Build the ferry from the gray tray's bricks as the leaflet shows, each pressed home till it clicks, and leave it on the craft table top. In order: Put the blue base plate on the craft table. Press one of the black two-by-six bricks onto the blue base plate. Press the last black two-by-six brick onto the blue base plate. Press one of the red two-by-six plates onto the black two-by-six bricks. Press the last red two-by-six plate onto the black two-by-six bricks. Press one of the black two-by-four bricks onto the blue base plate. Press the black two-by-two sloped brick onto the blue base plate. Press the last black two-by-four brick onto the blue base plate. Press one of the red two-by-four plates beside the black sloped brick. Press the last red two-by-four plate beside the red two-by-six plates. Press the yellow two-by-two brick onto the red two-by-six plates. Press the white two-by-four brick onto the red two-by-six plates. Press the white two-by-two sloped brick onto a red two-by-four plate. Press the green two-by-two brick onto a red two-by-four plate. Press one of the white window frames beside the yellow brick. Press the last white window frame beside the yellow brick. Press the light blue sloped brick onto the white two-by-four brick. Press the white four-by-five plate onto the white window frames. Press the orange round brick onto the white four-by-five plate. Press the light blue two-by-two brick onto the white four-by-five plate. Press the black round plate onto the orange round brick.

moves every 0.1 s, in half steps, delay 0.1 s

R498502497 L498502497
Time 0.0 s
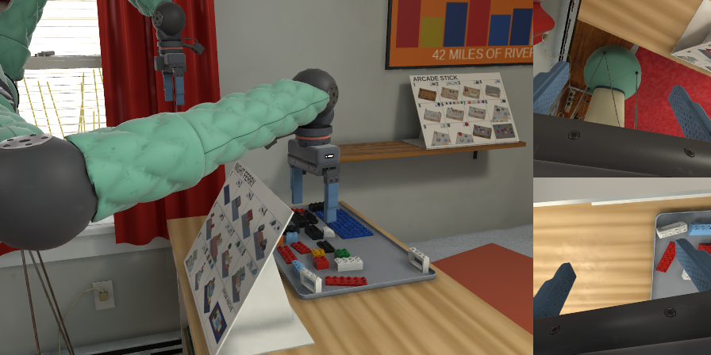C515 R522571466501600500457501591110e443534364 L437533585500600500543500410110e351406633

B500498501
B501492503
B503484506
R503506493 B505475510
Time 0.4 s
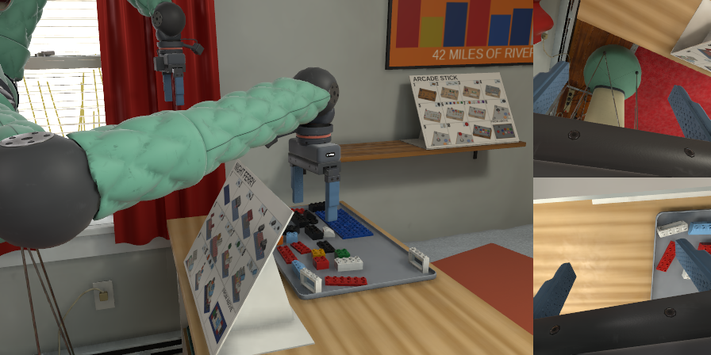C515 R524571465501600499457501590110e446534362 L438533584500600499543499410110e352406630

B506468512
B507462514
B509456516
B510451519
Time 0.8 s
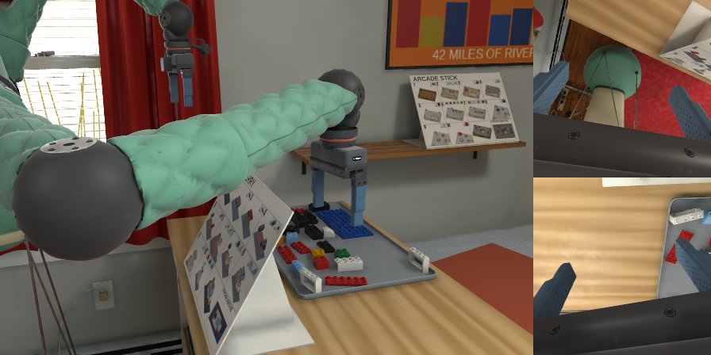C515 R536571460501600500453501588110e462534355 L446533575500600500547500412110e357406618

R499502498 B510449520
B510447520
B510448519
B510450519
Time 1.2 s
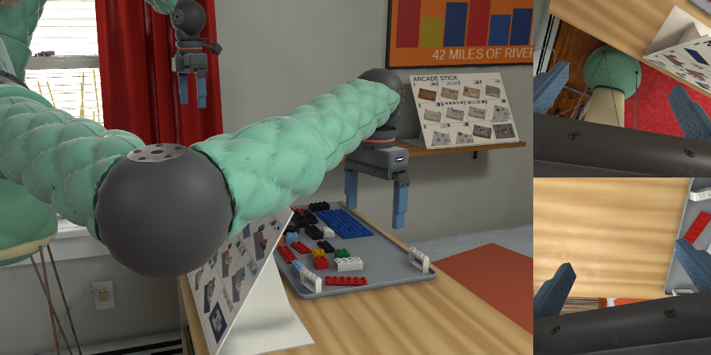C515 R553571455501600500448501585110e485534346 L455533565500600500552500415110e364406603

B509454518
B509457516
B507461515
B506468513
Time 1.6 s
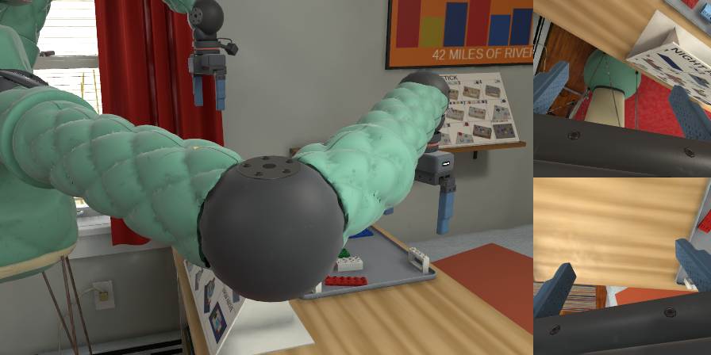C515 R570574452499600500444500583110e505534339 L468534557499600500556501417110e369405591

B504477509
B502487505
B500495501
hold
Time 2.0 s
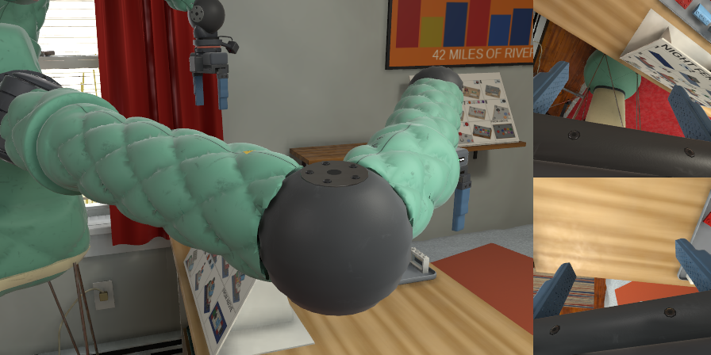C515 R571571451501600500442501582110e511533336 L466532553500600500558500418110e368405587

hold
hold
hold
hold
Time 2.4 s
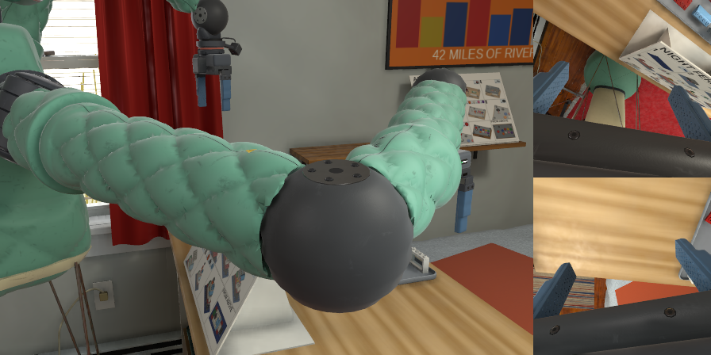C515 R572571451501600500442501582110e511533336 L468533554500600500558500418110e369405586

hold
hold
hold
R499502498 L494494480497508499500e511530553
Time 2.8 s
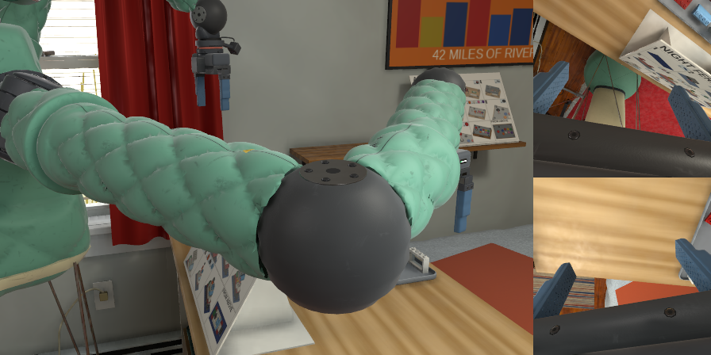C515 R572571451501600500442501582110e511533336 L467533554500600500558500418110e369405587

L486482457494518499500e506548582
L477464429490530499500e506570615
L470452407487542499500e518592634
L468448397486546500500e533600627
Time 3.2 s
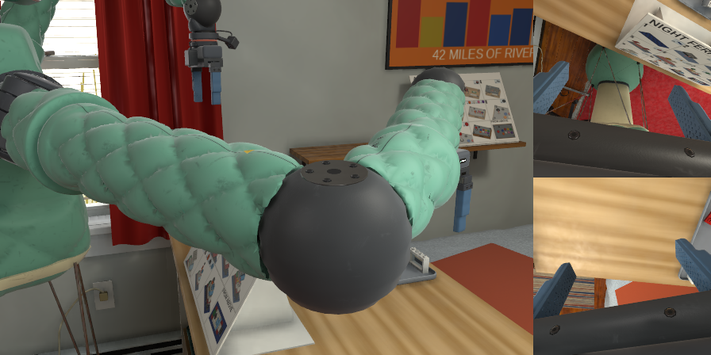C515 R571571451501600500442501582110e511533336 L463526541500600494539494408110e368414603

L469448394484548498500e536580589
L468448392483548499500e533552550
L465444389483548499500e535536532
L465444389484548501500e541534526
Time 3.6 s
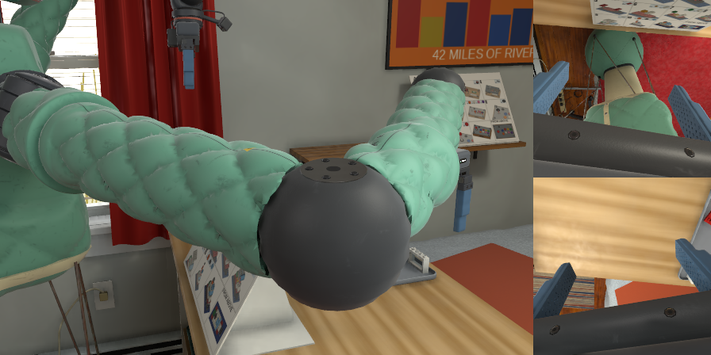C515 R571571451501600500442501582110e511533336 L456515520497599483506483402110e374422611

L467448395486546500500e546534523
L475460418487536499500e540534521
L483474444490524499500e530530524
L489488469494512502500e518528524
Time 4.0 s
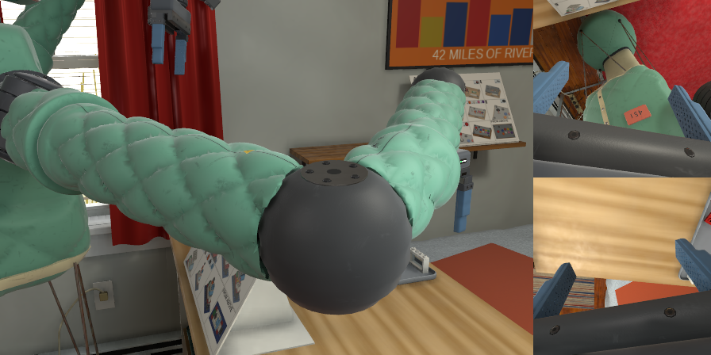C515 R571571451501600500442501582110e511533336 L451506503493597477480476405110e381424610

L496496486
hold
hold
hold
hold
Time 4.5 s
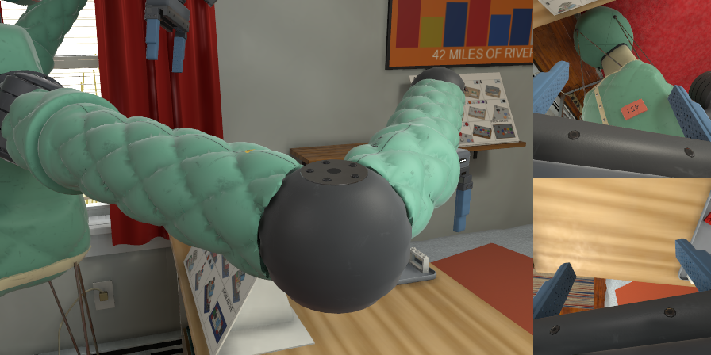C515 R571571451501600500442501582110e511533336 L450505502491597476479474406110e381424610

L500502493
L501502490
hold
hold
hold
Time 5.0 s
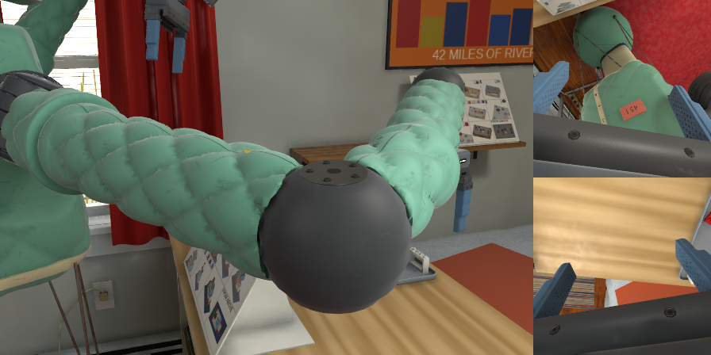C515 R571571451501600500442501582110e511533336 L450505501491597476479474406110e382424610

hold
R500502500
R502504506503502501500
R504508517504504502500
R507510529504506502500e545526554
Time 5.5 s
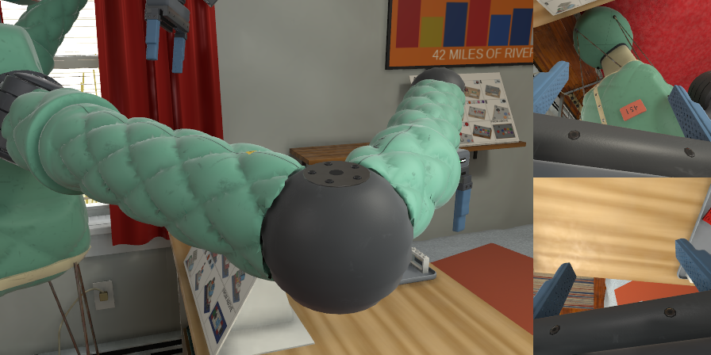C515 R572572453500600501444499583110e512534338 L450505501491597476479474406110e382424610

R509512542505506504500e550524563
R511510553507508503500e555528574
R511512564508510505500e559530583
R512512576508512505500e562526588 L498502494
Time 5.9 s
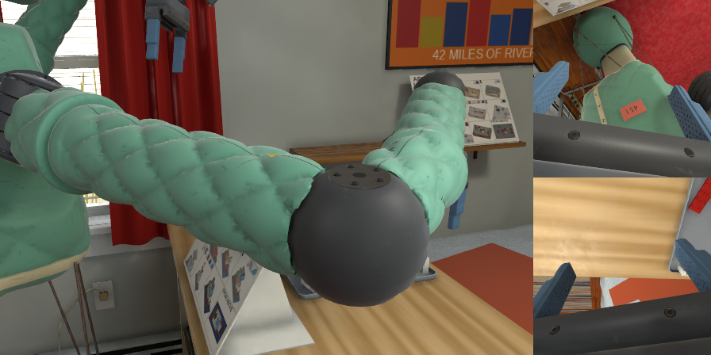C515 R574574465497600505449494586110e519537346 L450505501491597476479474406110e382423610

R513510585508514505500e564518594
R511506593509514506500e565516603
R509502604509516506500e566508612
R507500610508516505500e565500618
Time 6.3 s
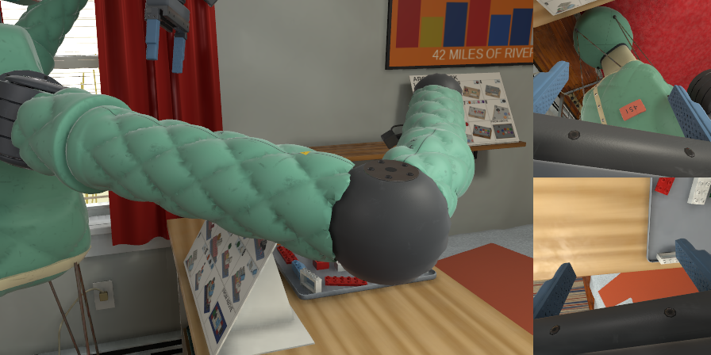C515 R576575485494599511459487590110e528538360 L450505501491597476479474406110e382423609

R506496615507516503500e564494628
R503492618505518504500e560490633
R501488614505518504500e554480630
R498482618504518502500e551470636
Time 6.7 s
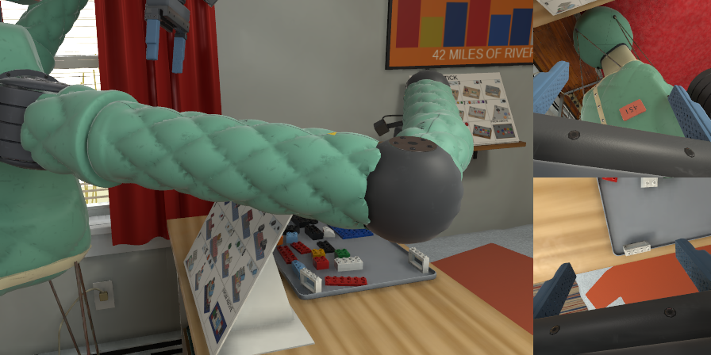C515 R577574507492599514469484594110e536535374 L450505501491597476479474406110e382423609

R498478614503518501500e546460640
R496474610502518499500e538456635
R496472603502518499500e532456632
R495470594501518497500e523452626
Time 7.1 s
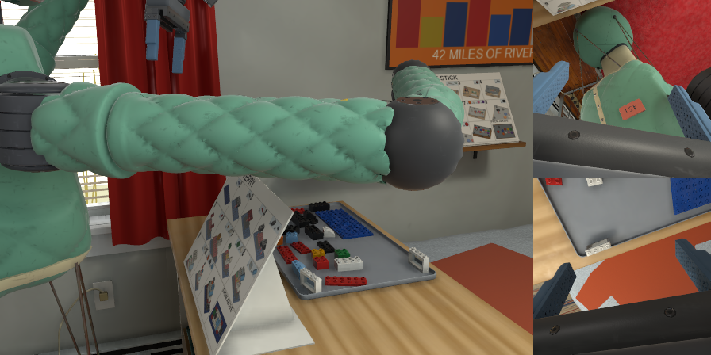C515 R577568535494598516484483597110e545524400 L450505501491597476479474406110e382424609

R495468587501516497500e518448627
R495470580501516494500e512450621
R497466572501516494500e507450613
R496472563501514494500e504458608
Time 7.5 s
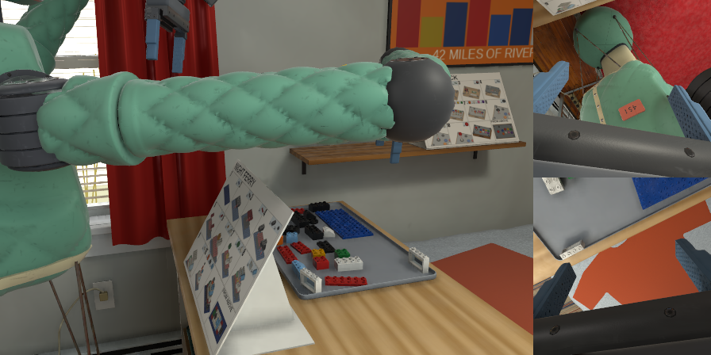C515 R576561553499599517495483598110e547511416 L450505501491597476479474406110e382423609

R496472553501512494500e502468602
R498476544502510496500e499470594
R499482532501508497500e498480585
R498484523501506497500e497482576
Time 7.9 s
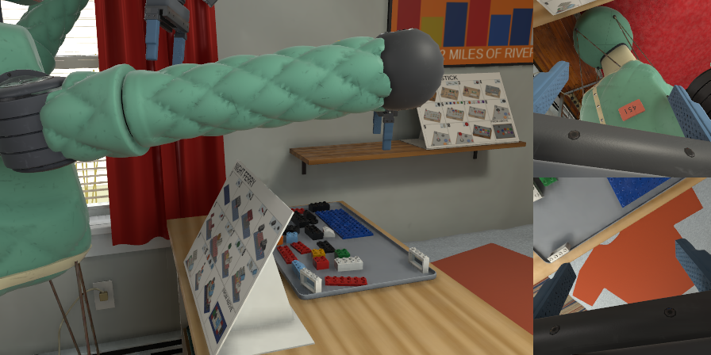C515 R576557563502599517502483599110e546505424 L450505501491597476479474406110e382423609

R499490513501506497500
R499494506
hold
R501502497
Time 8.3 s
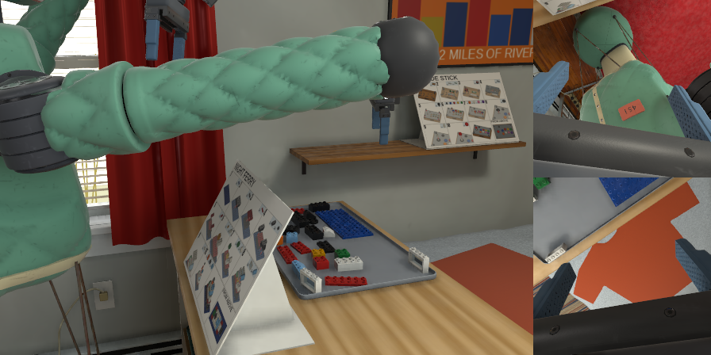C515 R575555566504599517505483598110e546501428 L450505501491597476479474406110e382423608

hold
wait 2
R499500496
R500500493
hold
